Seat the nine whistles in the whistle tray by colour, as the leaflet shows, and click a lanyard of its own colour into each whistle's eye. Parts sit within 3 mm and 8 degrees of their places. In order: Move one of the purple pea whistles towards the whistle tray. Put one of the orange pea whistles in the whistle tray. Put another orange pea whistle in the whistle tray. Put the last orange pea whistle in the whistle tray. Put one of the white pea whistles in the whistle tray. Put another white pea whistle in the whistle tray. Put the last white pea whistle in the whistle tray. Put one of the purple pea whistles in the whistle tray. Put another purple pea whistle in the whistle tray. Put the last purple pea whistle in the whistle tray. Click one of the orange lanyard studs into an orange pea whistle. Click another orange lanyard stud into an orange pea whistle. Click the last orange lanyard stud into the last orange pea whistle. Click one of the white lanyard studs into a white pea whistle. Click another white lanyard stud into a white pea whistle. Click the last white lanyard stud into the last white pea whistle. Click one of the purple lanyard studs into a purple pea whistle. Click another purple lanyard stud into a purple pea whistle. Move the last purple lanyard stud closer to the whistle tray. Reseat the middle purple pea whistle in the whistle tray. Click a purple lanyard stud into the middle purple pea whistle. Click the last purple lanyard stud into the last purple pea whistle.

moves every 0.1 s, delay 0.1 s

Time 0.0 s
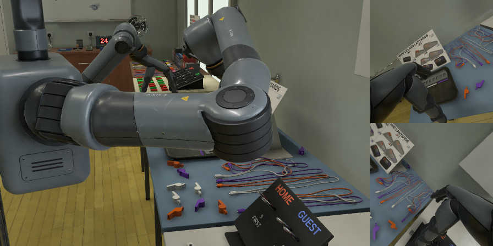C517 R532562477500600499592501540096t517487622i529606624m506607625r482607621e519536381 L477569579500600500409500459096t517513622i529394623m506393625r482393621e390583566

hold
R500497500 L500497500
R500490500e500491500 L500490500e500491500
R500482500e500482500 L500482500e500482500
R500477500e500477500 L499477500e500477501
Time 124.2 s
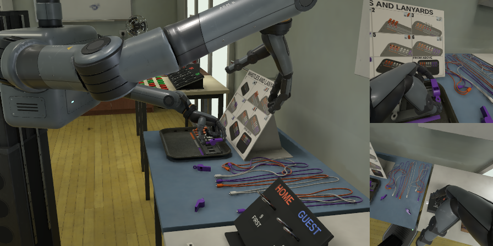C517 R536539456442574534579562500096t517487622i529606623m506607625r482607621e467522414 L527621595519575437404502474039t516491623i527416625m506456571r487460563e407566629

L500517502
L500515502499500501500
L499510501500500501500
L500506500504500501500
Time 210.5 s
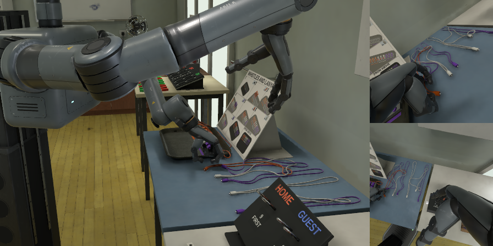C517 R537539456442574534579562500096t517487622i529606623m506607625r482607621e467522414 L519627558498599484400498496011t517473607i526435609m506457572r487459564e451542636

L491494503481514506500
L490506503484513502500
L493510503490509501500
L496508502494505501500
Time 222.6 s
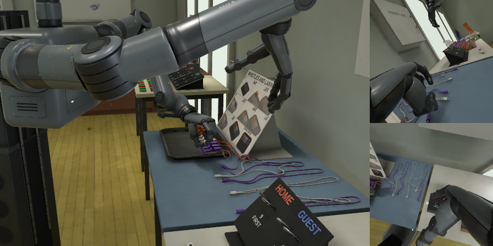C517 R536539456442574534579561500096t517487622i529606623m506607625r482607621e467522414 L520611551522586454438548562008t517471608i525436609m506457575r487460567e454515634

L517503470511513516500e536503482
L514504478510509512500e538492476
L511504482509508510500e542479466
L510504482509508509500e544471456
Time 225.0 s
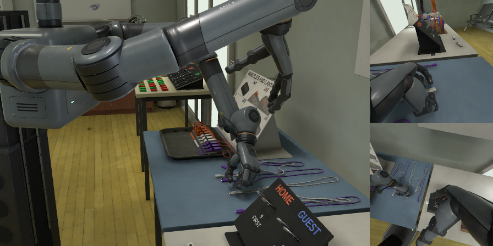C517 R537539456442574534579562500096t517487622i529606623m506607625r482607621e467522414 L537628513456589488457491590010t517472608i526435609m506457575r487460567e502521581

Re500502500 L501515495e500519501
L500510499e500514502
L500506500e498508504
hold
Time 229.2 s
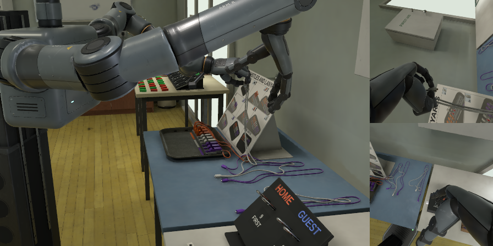C517 R537539456442574534579562500096t517487622i529606623m506607625r482607621e467522414 L555565589577560523441550563000t517466607i525445609m506456565r487458559e438507636

L485535548511502503500m500500503r500501502
L478536543510502503500
L473538540509502502500
L467539535509502502500
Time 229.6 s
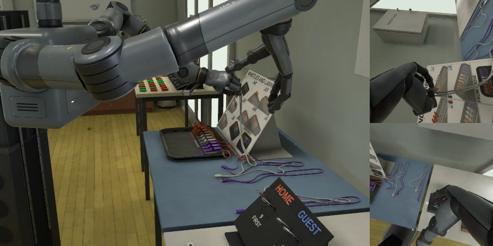C517 R536539456442574534579562500096t517487622i529606623m506607625r482607621e467522414 L551578608576558530441539571000t517466608i525445609m506456567r487459560e434507637

L463540529508502501500
L460541525507501500500e508497499
L460541521506501499500e516501500
L460544519506500498500
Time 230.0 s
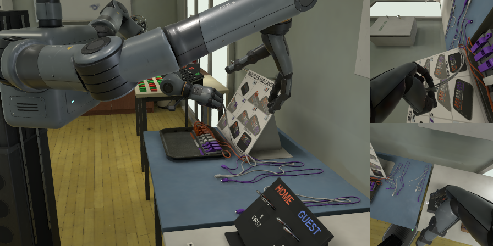C517 R536539456442574534579562500096t517487622i529606623m506607625r482607621e467522414 L534597624576555535444528578000t517466608i525445609m506456568r487459560e433506636

L465544516505499496500i500503499
L473541511503499497500e530525501
L484533505502499497500e522527501
L491522501i500502499e512520501
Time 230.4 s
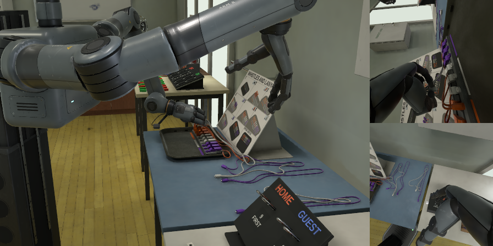C517 R536539456442574534579562500096t517487622i529606623m506607625r482607621e467522414 L519614630578549538445525579000t517466608i525445609m506456568r487459560e445513637

L497511499
hold
L500501500m500500501
hold
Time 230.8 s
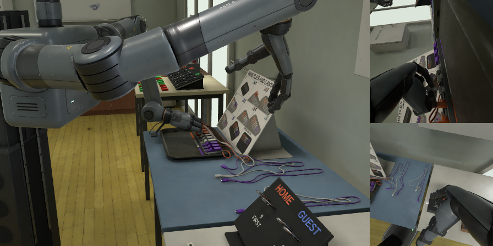C517 R536539456442574534579562500096t517487622i529606623m506607625r482607621e467522414 L516623631579547539445526579000t517466608i525445609m506456568r487459560e448519637

hold
hold
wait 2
L499500500
L499501500
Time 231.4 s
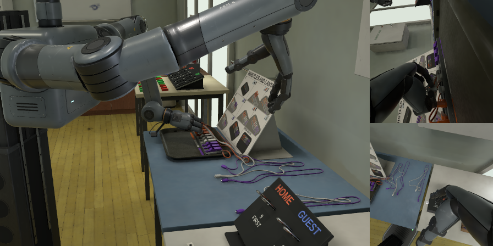C517 R536539456442574534579562500096t517487622i529606623m506607625r482607621e467522414 L516623631579547540445526579000t517466608i525445609m506456569r487459560e448519637

L499503500500499501500
L500504500
L500503499
L500503499
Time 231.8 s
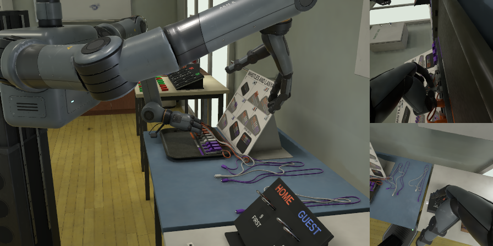C517 R536539456442574534579562500096t517487622i529606623m506607625r482607621e467522414 L516624631578548540444525579000t517466608i525445609m506456569r487459560e449519637

L500503500
L500504500
L500504500
L500504500
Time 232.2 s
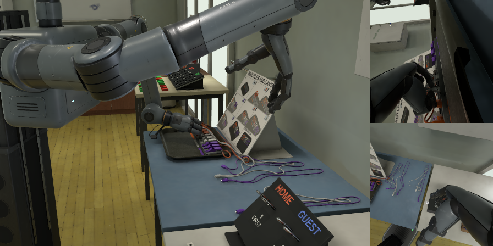C517 R537539456442574534579562500096t517487622i529606623m506607625r482607621e467522414 L516626631578548540444525579000t517466608i525445609m506456569r487459560e450521637

L499503500
L499503500
L499502500
L498501500
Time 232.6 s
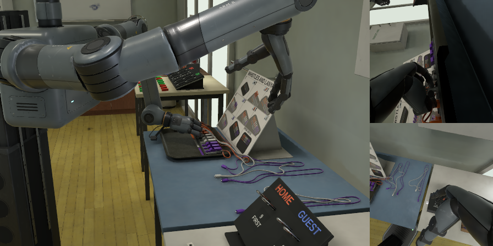C517 R536539456442574534579562500096t517487622i529606623m506607625r482607621e467522414 L516627631578548540444525579000t517466607i525445609m506456569r487459560e450522637

Lt502496498i500503498m500500499
L500500500i500504498
L500498500500500501500m500500498r500499499
L500496500500500502500m500500498r500499498
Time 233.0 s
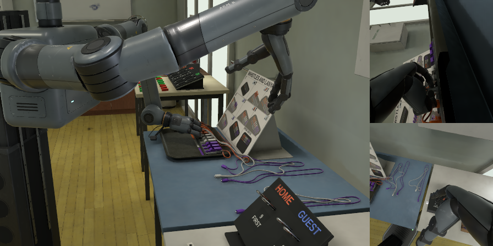C517 R536539456442574534579562500096t517487622i529606623m506607625r482607621e467522414 L516627631578548540444525579000t517466607i525445609m506456568r487459560e450522637

Li500503499
L500498500t501497499m500501500r500501500
Lm500500501r500501502
Lm500500502
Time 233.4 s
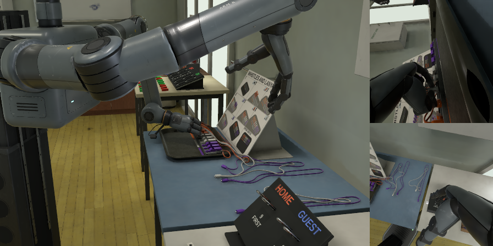C517 R536539456442574534579562500096t517487622i529606623m506607625r482607621e467522414 L516626631577549540443524579000t518466607i525445610m506456566r487458559e449520637

hold
hold
L500501500t501498499i500501499
L500503500t500500499i500501500m500500499
Lt500501500i500499500
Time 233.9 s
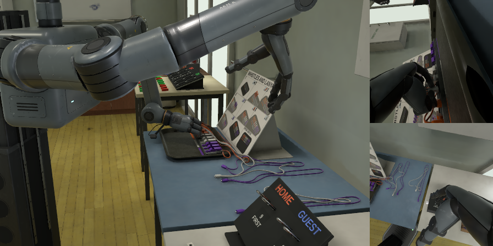C517 R536539456442574534579562500096t517487622i529606623m506607625r482607621e467522414 L516626631577549540443524579000t518466608i525445610m506456568r487459561e449520637

Lt500502500i500498500
Lt500503500i500497500
L499499499t500503500i500497500
L497496498t500505500i501493500m500500503r500501502
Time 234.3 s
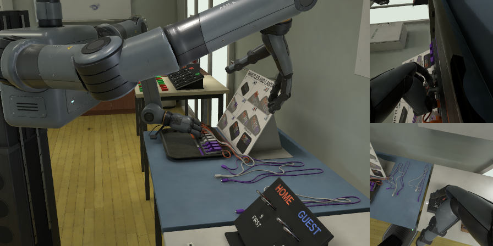C517 R537539456442574534579562500096t517487622i529606623m506607625r482607621e467522414 L516626631577549540443524579002t518468607i525444610m506456567r487459561e450521637

L494491496t500502500m500500505r500501504
L490482493499501503500m500500505r500501504
L489476488498503507500i500499499m500500504r500500504
L497478474498506514500m500500503
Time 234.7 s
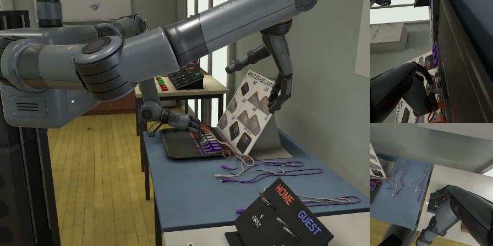C517 R537539456442574534579562500096t517487622i529606623m506607625r482607621e467522414 L513622629576551540443524579009t518471607i525436610m506456572r487460564e446516637

L505486460498507520500
L509491457500507523500
L509494461502506523500
L507496472502504519500
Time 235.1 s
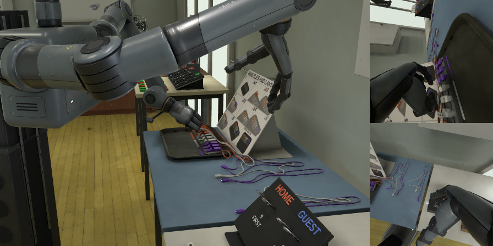C517 R536539456442574534579562500096t517487622i529606623m506607625r482607621e467522414 L513616617566567534445513583009t518471607i525437609m506456574r487460566e436505636

L505497481502503514500
L503498485502502511500
L503499485502501510500
L504499484502501510500e512498498
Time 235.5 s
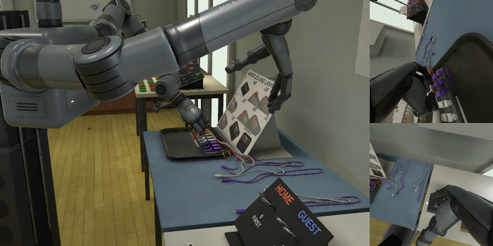C517 R536539456442574534579562500096t517487622i529606623m506607625r482607621e467522414 L516615605547582534449494586009t518471607i525437609m506456575r487460566e436503635

L504498484502501510500e514498497
L502500483501501511500e513502498
L505498483500501510500
L505498485501501510500
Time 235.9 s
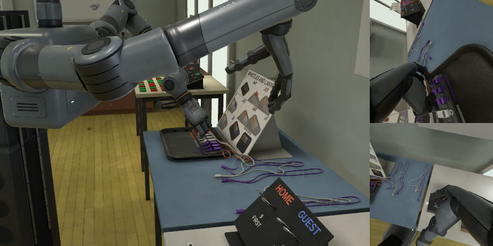C517 R537539456442574534579562500096t517487622i529606623m506607625r482607621e467522414 L516615599536586536451485586009t518471607i525437609m506456575r487460566e441503635

L508498477500500514500
L511499462496499523500
L514499449490499528500
L515500444483500527500e536555495
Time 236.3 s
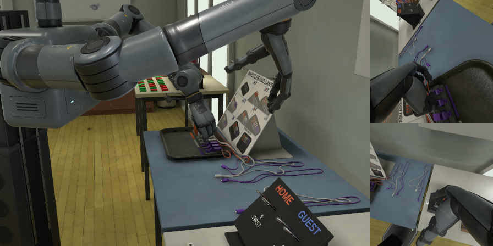C517 R536539456442574534579561500096t517487622i529606623m506607625r482607621e467522414 L519615587512593534456475586009t518471607i525437609m506456575r487460566e448513636

L515504444478500525500
L514507445478501523500
L513512447481502521500
L510521455488502518500
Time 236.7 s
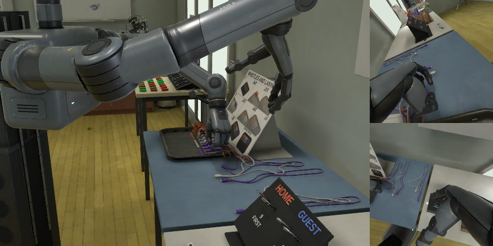C517 R537539456442574534579562500096t517487622i529606623m506607625r482607621e467522414 L524616562474597505465486593009t518471607i525437609m506456575r487460566e465537631

L507523467494501514500
L504517481497501508500
L501509493499500503500
L499503499
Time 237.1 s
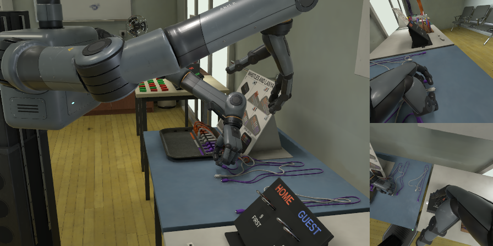C517 R537539456442574534579562500096t517487622i529606623m506607625r482607621e467522414 L527624546454588494470490595009t518471607i525437609m506456575r487460566e476552618

hold
hold
hold
hold
